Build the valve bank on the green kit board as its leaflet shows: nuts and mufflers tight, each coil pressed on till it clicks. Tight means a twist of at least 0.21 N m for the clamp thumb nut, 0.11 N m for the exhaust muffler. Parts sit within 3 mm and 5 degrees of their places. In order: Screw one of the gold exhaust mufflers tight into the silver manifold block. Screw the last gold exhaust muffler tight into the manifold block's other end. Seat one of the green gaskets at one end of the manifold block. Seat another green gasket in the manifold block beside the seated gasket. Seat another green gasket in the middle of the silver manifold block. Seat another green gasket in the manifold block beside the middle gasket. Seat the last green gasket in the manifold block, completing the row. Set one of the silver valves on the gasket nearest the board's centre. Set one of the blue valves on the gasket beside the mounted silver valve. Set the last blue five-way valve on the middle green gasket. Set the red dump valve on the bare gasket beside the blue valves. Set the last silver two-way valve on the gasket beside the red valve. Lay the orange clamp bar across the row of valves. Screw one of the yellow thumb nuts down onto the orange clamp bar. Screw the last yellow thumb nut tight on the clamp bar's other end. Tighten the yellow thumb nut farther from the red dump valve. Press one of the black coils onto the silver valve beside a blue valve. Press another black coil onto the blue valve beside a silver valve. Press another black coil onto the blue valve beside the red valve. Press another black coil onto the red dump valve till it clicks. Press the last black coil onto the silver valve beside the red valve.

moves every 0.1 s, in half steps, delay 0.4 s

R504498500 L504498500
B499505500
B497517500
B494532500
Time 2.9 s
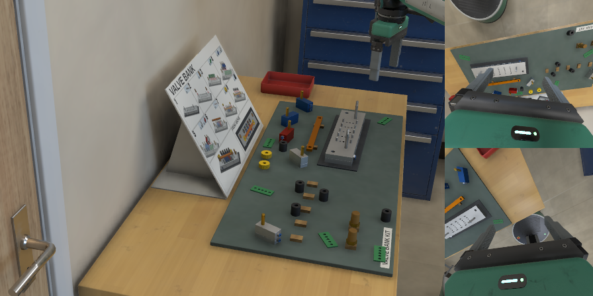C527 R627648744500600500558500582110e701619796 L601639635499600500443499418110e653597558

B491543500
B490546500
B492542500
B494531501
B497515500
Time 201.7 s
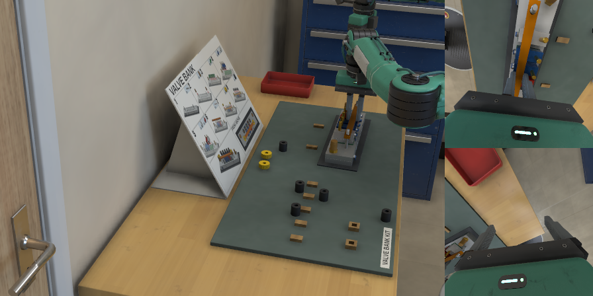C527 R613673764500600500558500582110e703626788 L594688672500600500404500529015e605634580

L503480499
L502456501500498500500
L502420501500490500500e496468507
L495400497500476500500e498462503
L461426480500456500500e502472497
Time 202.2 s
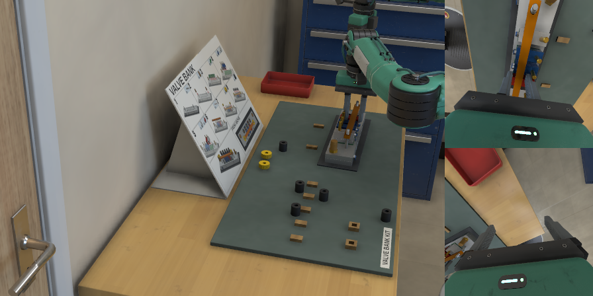C527 R613673764500600500558500582110e703626787 L594688672500600500404500529028e605634580

L425472463500438500500
L401514452500428500500
L398536450500426500500
L398546450499428502500
L399548451499428502500
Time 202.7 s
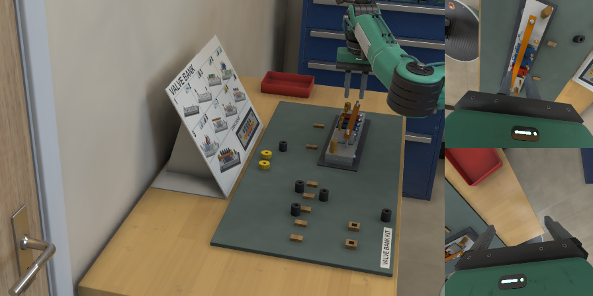C527 R613672764500600500558500582110e703626788 L592671671500600501401500517028e605627579

L398546452499428502500e499512506
L398548450499428502500e493508517
L399546451499428502500
L403546453499430502500
L420540462499442502500
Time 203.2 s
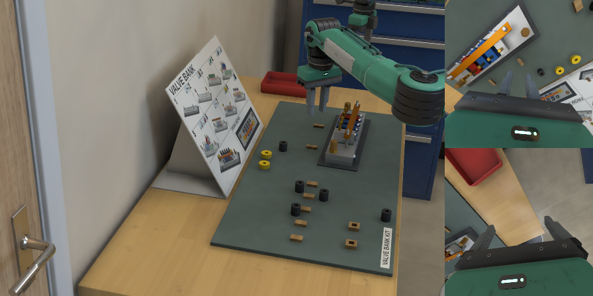C527 R613673763500600500558500582110e703626788 L563679657500600501415501448028e607631575

L442538472501458503500
L469526485501478503500
L490516497499492502500
L502506501
hold
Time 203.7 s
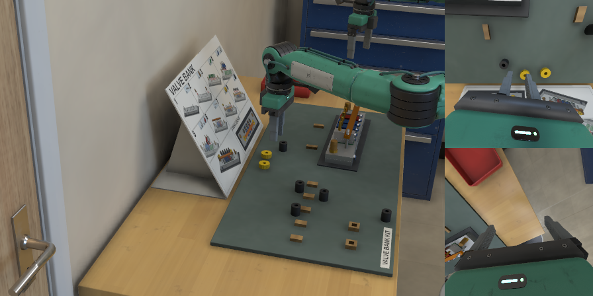C527 R613673763500600500558500582110e703626788 L537692644501600500461500408028e605634580

hold
hold
hold
L502498501499500502514
hold
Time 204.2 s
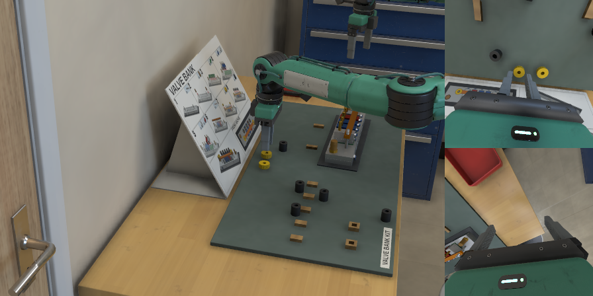C527 R613673764500600500558500582110e703626788 L533696642500600500471500404028e605636582

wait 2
L504500500
L504506500
L503516499
L503528499
L504530500
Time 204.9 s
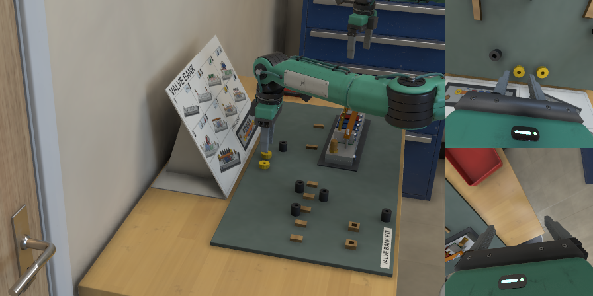C527 R613673763500600500558500582110e703626788 L533696642499600500471499404042e605636582

L504520500
L502510501
L502502501502500501500
hold
hold
